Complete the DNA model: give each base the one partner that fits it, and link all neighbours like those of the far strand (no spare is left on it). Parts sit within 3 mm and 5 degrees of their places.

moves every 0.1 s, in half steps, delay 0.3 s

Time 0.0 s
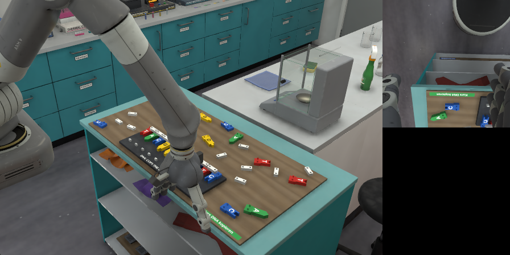C531 R495684448500600500436500577152t500408676i530590678m500590678r470590678e437535446

hold
B504500503
B516500511
B531501522
B544501531
R504502508 B552502536
B555502539
B553502537
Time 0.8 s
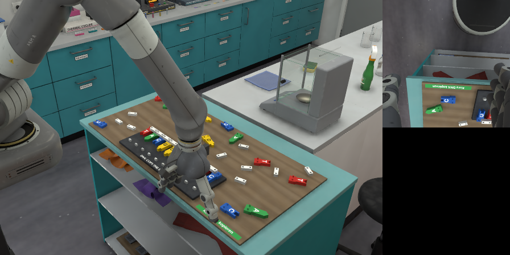C531 R506684468500600500430500572152t500408676i530590678m500590678r470590678e446535458

B547501531
B537501525
B522500516
R497498494
hold
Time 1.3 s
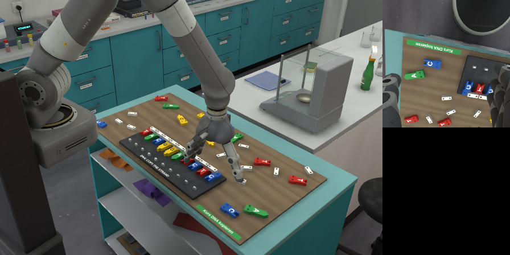C531 R522684503500600500422500563152t500408676i530590678m500590678r470590678e464535487

hold
hold
hold
hold
hold
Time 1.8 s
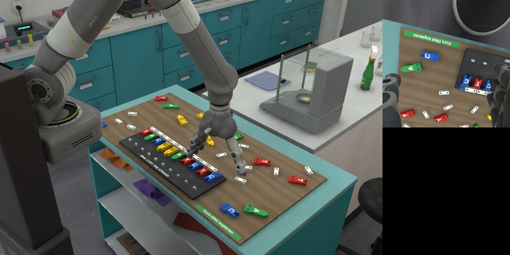C531 R522684503500600500422500562152t500408676i530590678m500590678r470590678e465535489

hold
hold
R500502500
R499512499e500512500
R500528500e500528500
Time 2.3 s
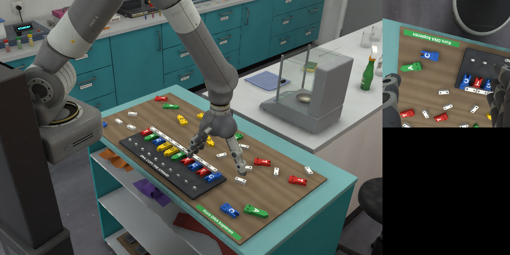C531 R522684503500600500422500562152t500408676i530590678m500590678r470590678e465535489

R500542500e503540500
R501550501e506546500
R500548500e504546502
R500542500e500542500
R500538500e497538500
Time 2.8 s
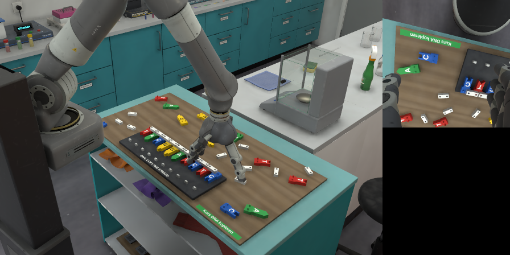C531 R522693503500600500422500562152t500408676i530590678m500590678r470590678e467543489

R500530500e494536500
R500516500e490522498
hold
hold
hold
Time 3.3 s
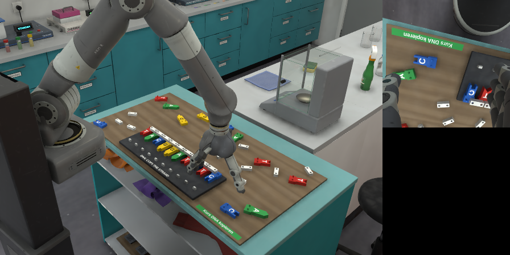C531 R522702503500600500422500562152t500408676i530590678m500590678r470590678e465553489

hold
hold
Ri500504499r500504499
Ri500514494r500514494
Ri500522488r500522488
Ri500521488r500521488
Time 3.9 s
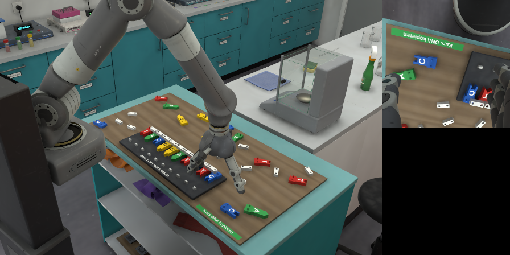C531 R522702503500600500422500562152t500408676i530593678m500590678r470593678e465553489

Ri500516489r500516489
Ri500513490r500513490
Ri500505495r500505495
Ri500507495r500507495
Rt500502500i500507493m500499500r500507493
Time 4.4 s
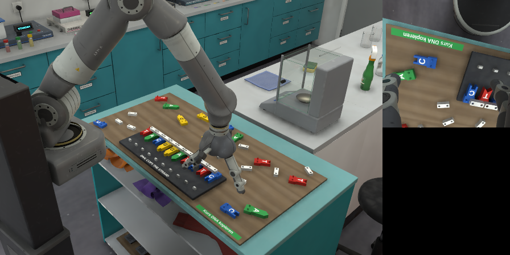C531 R522702503500600500422500562152t500407676i530617664m500590678r470617664e465553489

R500500503t500510500m500490500
R500500506t500512500m500488500
R505502517t500511499m500489499
R508502530t500509499m500490499
R511502546t500507500i500501500m500489500r500501500
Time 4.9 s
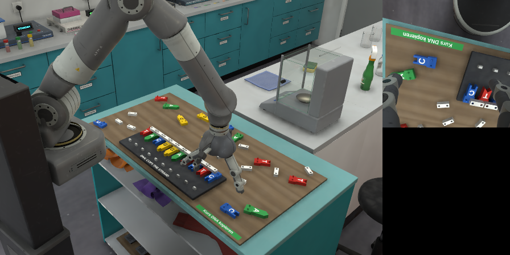C531 R522702504500600500422500562142t500415677i530623657m500581679r470623657e465553489

R516502558501502501500t500507500m500488500
R517504565t500507500m500488500
R519506566t500507500m500488500
R517506568t500507500m500488500
R516506566t500508500m500488500
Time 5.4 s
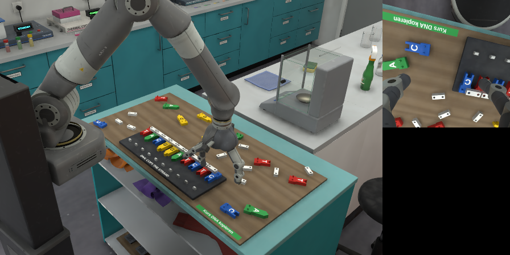C531 R526703519499600500422499563112t500428676i530625656m500563678r470625656e469556495

R516508566t500509500m500488500
R519508566501502501500t500509500m500488500
R517506568t500510499m500488500
R517506568t500510500m500488500
R517506568501500499500t500510500m500488500
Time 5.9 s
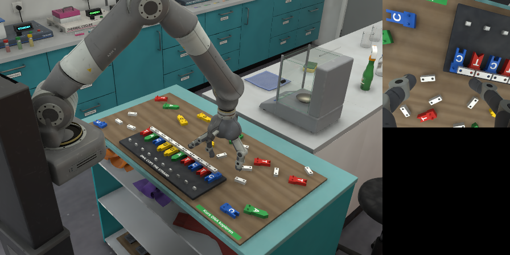C531 R531705538498600501423498564083t500438676i530625657m500545678r470625657e473562505

R517506568t500509500m500488500
R519506566503500500500t500511500m500489500
R519506566t500512500m500495500
R517506568501502501500t500512500m500496500
R517506568t500512500
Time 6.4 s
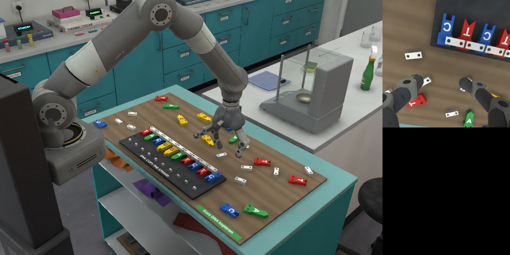C531 R536707556498600502423497564053t500452676i530625657m500528678r470625657e477569515

R517508568t500512500
R517506568t500505500
R519506566t500502499i500498502m500495499r500498502
R519506566503502500500t500505500i500499500m500499500r500499500
R517506568t500503499i500499501m500497499r500499501
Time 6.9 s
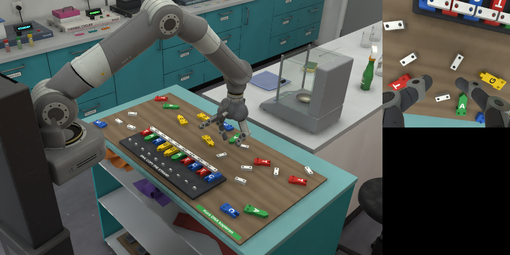C531 R540709574497600502424496565036t500466676i530625657m500526678r470625657e481578525

R517504568t500501500i500501499m500502500r500501499
R517506565t500501500m500501500
R516510563t500503499i500500499m500497499r500500499
R514518555i500497502r500497502
R513526545t500501500i500500499m500502500r500500499
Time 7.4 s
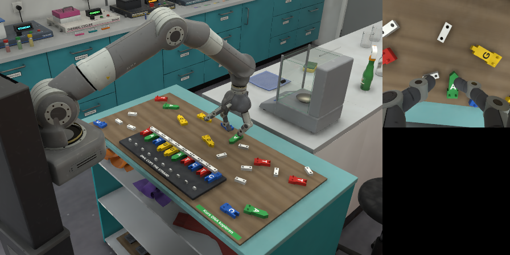C531 R545710594496600503425495566032t500469676i530623659m500524678r470623659e482591536

R508532530503502500500i500505495m500501501r500505495
R505532514t500501500i500505496m500499500r500505496
R502526506i500503498r500503498
R500520503t500502501i500505495m500502501r500505495
R499510501i500505495r500505495
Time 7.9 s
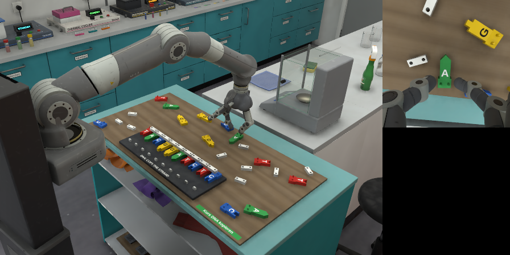C531 R548718603496600503425494566028t500471675i530619662m500523677r470619662e484604542

hold
Rm500502500
hold
hold
R501506499
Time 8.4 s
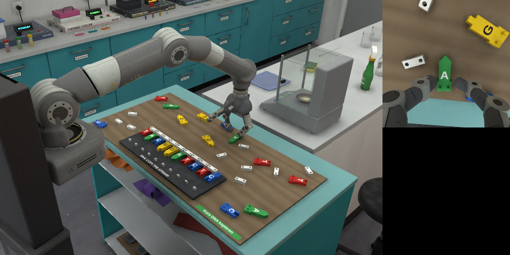C531 R548720603496600504425494566030t500472676i530624657m500525678r470624657e484606543

R501514499500498500500
R501522499
R500528500
R500524500
R500516500t500503500m500498500
R500510500t500506500m500495500
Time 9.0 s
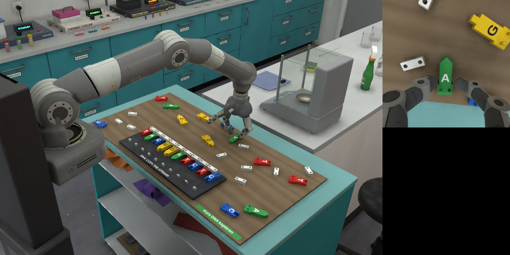C531 R548725603496600504425494566030t500472676i530624657m500526678r470624657e485609543

hold
R499504501t500506500m500495500
Rt500506499m500495500
Rt500502499m500499500
Rt500504498i500497503m500495498r500497503
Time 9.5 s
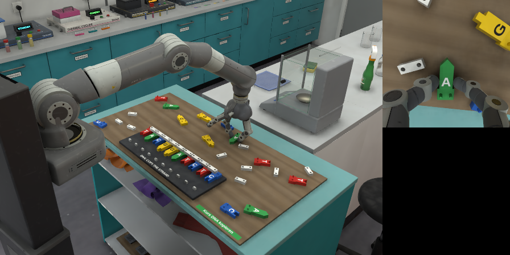C531 R548727602496600504425495566022t500476677i530624657m500522678r470624657e485611543

Ri500495504r500495504
R497500503t500505498i500494505r500494505
R497494503t500505499i500493506r500493506
R499480501500500500500i500494505r500494505
R500462500i500493505r500493505
R493448498500506500500
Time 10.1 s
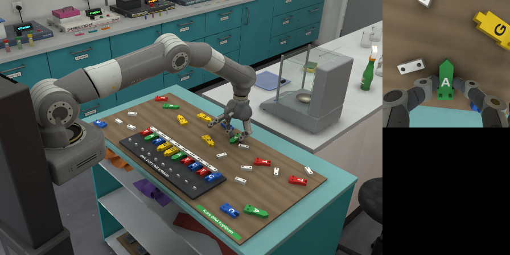C531 R548727603496600504425495566020t500477676i530619662m500521678r470619662e485611543

R485440498499512501500i500496503r500496503
R465446499499530501500
R442458501500550500500
R421476498500566500500e447414515
R411490496500578500500e436422524
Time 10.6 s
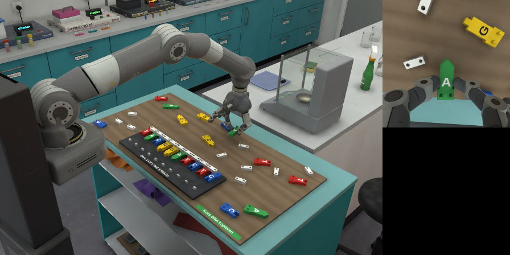C531 R546714603497600504430495571020t500478676i530612667m500521678r470612667e481597542

R404498497499582501500e433432524
R404500497499584501500e432442528
R401500497499586501500
R398500497499586501500
R397500498500588500500
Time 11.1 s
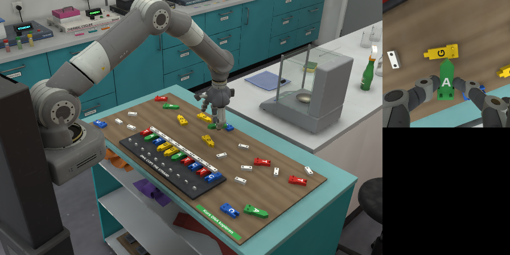C531 R520710602500600505500495600020t500478676i530611668m500521678r470611668e464577548

R398500499500590500500
R398500497499588501500
R398500497499588501500
R398500499499588501500
R398500499499588501500
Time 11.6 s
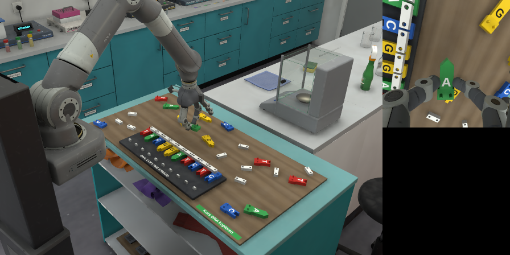C531 R491710601504600503576495565020t500478676i530611668m500521678r470611668e441566556

R400500498499588501500
R398500497499588499500
R400502498499588499500
R400506498499586501500
R412512497499576501500e410516510
